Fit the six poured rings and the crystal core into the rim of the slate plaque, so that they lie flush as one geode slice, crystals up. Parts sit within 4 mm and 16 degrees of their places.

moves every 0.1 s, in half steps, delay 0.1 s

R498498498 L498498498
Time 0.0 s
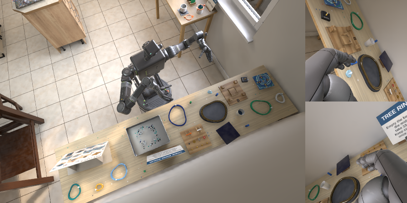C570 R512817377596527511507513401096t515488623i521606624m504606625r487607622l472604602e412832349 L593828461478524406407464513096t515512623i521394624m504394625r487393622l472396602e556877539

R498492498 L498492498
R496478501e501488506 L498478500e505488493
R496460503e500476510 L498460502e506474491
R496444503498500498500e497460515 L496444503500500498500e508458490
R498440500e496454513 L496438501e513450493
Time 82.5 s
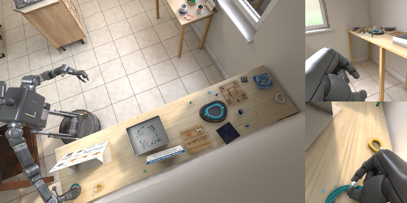C570 R306892189501596527598493520001t515536625i516560626m506543574r490540566l479539560e233838225 L308854430548572450412541475013t515473625i515433626m507457574r490459566l479461559e197870459

Rt501511496i501490496m500500497r500500497l501500497
Rt501516495i502487495
Rm500500497r500500497
Rm500500497r500500497l501500497
R500492502i502487495m500500497r500500497
R500486502m500500497r500500497
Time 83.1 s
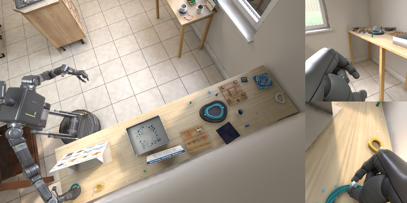C570 R306892189501596527598493520000t515537624i516559625m506544570r490540562l479539556e233838225 L308854430548572450412541475013t515473625i515433626m507457574r490459566l479461559e197870459

R500474502m500500497r500500497l500500498
R500458502
R500434502t502514495m500500497r500501497l500501498
R502410502e474470483
R500392502497500496500i502488496m500500497
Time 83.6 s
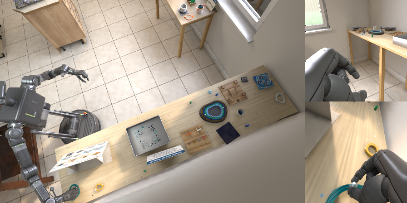C570 R306883189501596527598493520000t515537624i516558625m506544566r491540558l479540553e230837223 L308854430548572450412541475013t515473625i515433626m507457574r490459566l479461559e197870459

R498386502497500495500r499501499l500501499
R499384504494500491500
R499384504492500489500m500501498r499501499
R499386504491500485500
R499386504491500485500r500502499l500501499
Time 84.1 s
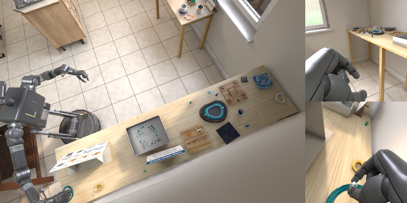C570 R306856189507597522597488521000t515537624i516558625m506544563r490541557l479541552e223829218 L308854430548572450412541475013t515473625i515433626m507457574r490459566l479461559e197870459

R499386504491500485500
R499384504489500486500
R499388504489500486500
R499388504489500486500
R498386502491500485500
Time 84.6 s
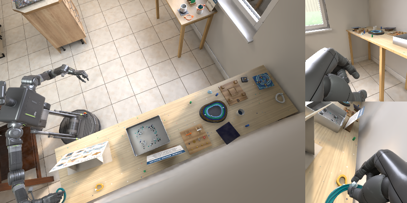C570 R306830189519597514595478522000t515537624i516558625m506545562r490543556l478542551e219821216 L308854430548572450412541475013t515473625i515433626m507457574r490459566l479461559e197870459

R498388502491500485500
R501398504491500487500
R501418504492500489500
R501446504495500493500
hold
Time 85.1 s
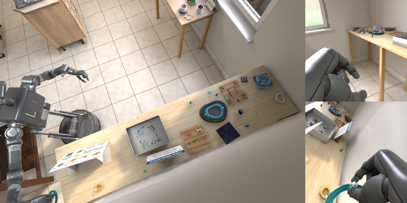C570 R306806189529595507592470524000t515537624i516558625m506545562r490543556l478542551e223814216 L308854430548572450412541475013t515473625i515433626m507457574r490459566l479461559e197870459

hold
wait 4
R503498504
hold
hold
B501500500
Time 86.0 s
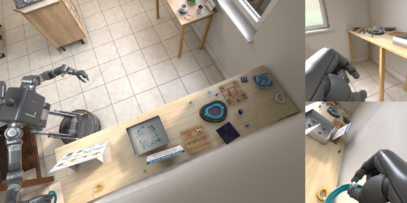C570 R306805189530595507592469524000t515537624i516558625m506545562r490543556l478542551e224813216 L308854430548572450412541475013t515473625i515433626m507457574r490459566l479461559e197870459

B503502500
B507503500
B511505500
R505498505 B516507500
B519509500
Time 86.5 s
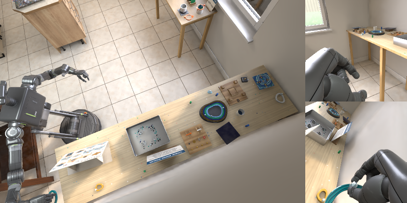C570 R308805190530595507592469524000t515537624i516558625m506545562r490543556l478542551e226813217 L310854431548572450412541475013t515473625i515433626m507457574r490459566l479461559e199870460

B523510500
B526512500
B530513500
B534515500
B538516500
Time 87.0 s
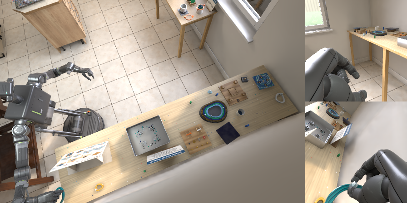C570 R320805195530595507592469524000t515537624i516558625m506545562r490543556l478542551e238813222 L323854436548572450412541475013t515473625i515433626m507457574r490459566l479461559e212870465

B541518500
B544520500
B547521500
B550522500
B552523500
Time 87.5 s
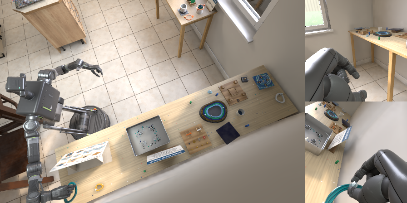C570 R342805204530595507592469524000t515537624i516558625m506545562r490543556l478542551e260813231 L344854445548572450412541475013t515473625i515433626m507457574r490459566l479461559e233870474

B556525500
B558526500
B561527500
B562528500
B564529500
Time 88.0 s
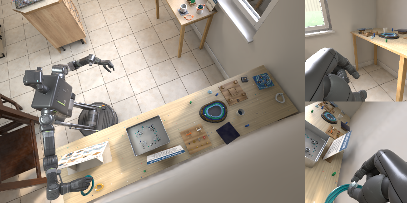C570 R371805216530595507592469524000t515537624i516558625m506545562r490543556l478542551e289813243 L374854457548572450412541475013t515473625i515433626m507457574r490459566l479461559e262870486

B567530500
B568530500
B570531500
B571532501
B573533501
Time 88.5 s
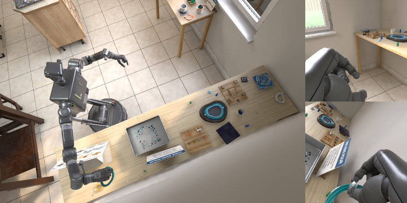C570 R406805230530595507592469524000t515537624i516558625m506545562r490543556l478542551e323813257 L408854471548572450412541475013t515473625i515433626m507457574r490459566l479461559e297870500

B572532500
B574532500
B574532500
B574533500
B573533500
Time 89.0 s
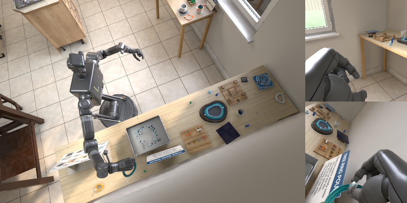C570 R448805247530595507592469524000t515537624i516558625m506545562r490543556l478542551e369813275 L450854488548572450412541475013t515473625i515433626m507457574r490459566l479461559e342870518

B574533500
B573532500
B572532500
B572532500
B570532500
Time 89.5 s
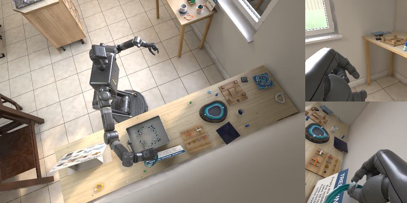C570 R482805262530595507592469524000t515537624i516558625m506545562r490543556l478542551e400813288 L484854503548572450412541475013t515473625i515433626m507457574r490459566l479461559e373870531

B570531500
B568530500
B567530500
B564529500
B563528500
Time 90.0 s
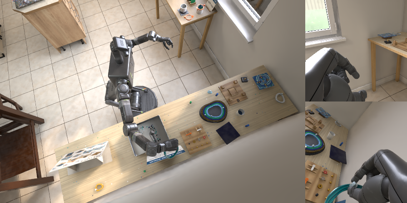C570 R518805276530595507592469524000t515537624i516558625m506545562r490543556l478542551e435813303 L520854517548572450412540475013t515473625i515433626m507457574r490459566l479461559e408870546

B560526500
B557525500
B556525500
B552523500
B550522500
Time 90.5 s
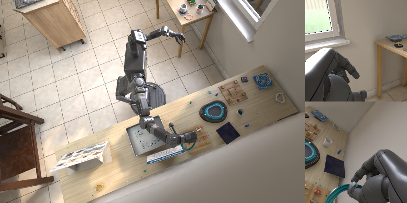C570 R549805289530595507592469524000t515537624i516558625m506545562r490543556l478542551e466813315 L551854530548572450412540475013t515473625i515433626m507457574r490459566l479461559e439870558

B546521500
B543520500
B540518500
B537516500
B533515500
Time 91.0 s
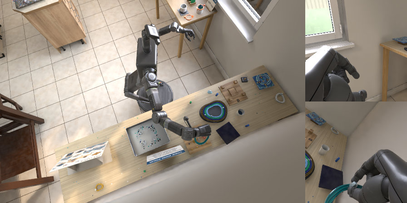C570 R573805299530595507592469524000t515537624i516558625m506545562r490543556l478542551e490813325 L575854540548572450412540475013t515473625i515433626m507457574r490459566l479461559e463870568

B530513500
B526511500
B522510500
B518509500
B514507500
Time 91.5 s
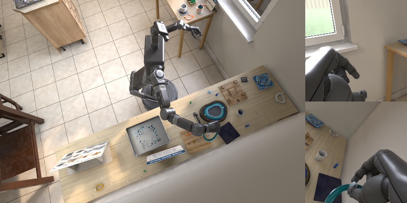C570 R589805305530595507592469524000t515537624i516558625m506545562r490543556l478542551e507813332 L591854546548572450412540475013t515473625i515433626m507457574r490459566l479461559e480870575

B511504500
B507503500
hold
hold
hold
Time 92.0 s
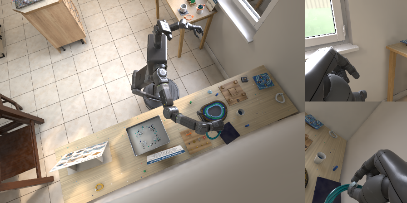C570 R593805307530595507592469524000t515537624i516558625m506545562r490543556l478542551e510813334 L595854548548572450412540475013t515473625i515433626m507457574r490459566l479461559e483870576

hold
hold
hold
R516514509502508500500
R530534518504516499500
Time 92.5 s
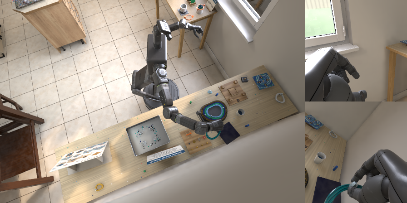C570 R592805307530595507592469524000t515537624i516558625m506545562r490543556l478542551e510813334 L594854548548572450412541475013t515473625i515433626m507457574r490459566l479461559e483870576

R551560531506526501500
R567576538508532500500
R576588542510536498500t503515495
R578592542510538498500
R576590542510538498500
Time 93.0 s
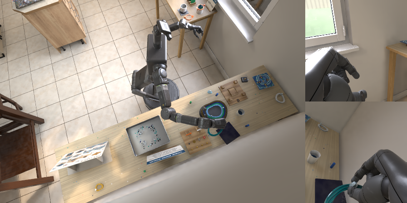C570 R604819313531595506595468503000t515537624i516558625m506545562r490543556l478542551e505821334 L594854548548572450412541475013t515473625i515433626m507457574r490459566l479461559e483870576

R576588542510538498500
R576588544510538498500
R574588544508538500500
R569586552511538502500
R561582563511536504500
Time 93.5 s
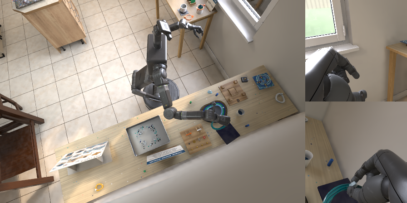C570 R622841323533594503590469471000t516537625i516558625m506545562r490543556l478542551e512832338 L594854548548572450412541475013t515473625i515433626m507457574r490459566l479461559e483870576

R547574581513532506500
R531566596516530509500
R520560602516526511500
R516560601516524511500
R512566583514520509500
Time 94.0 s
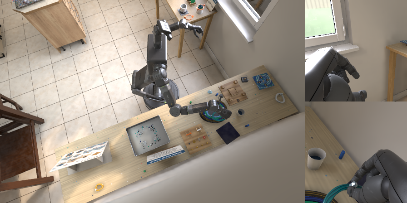C570 R632859342529595506581479445000t516537625i516558625m506545562r490543556l478542551e523845348 L594854548548572450412541475013t515473625i515433626m507457574r490459566l479461559e483870576

R510570561510514508500
R504560532505508505500
R501544514
R498520502t501514495
hold
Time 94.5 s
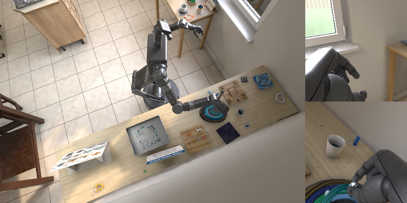C570 R633874355525596510575487436000t516537625i516558625m506545562r490543556l478542551e527853356 L594854548548572450412540475013t515473625i515433626m507457574r490459566l479461559e483870576

hold
hold
hold
R500498498
R499498496
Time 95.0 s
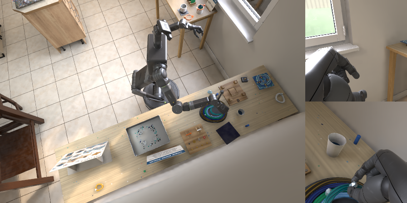C570 R633875355525596510576487436000t515537624i516558625m506545562r490543556l478542551e527853356 L594854548548572450412540475013t515473625i515433626m507457574r490459566l479461559e483870576

hold
hold
hold
R498510502500496500500
R498520502500492500500
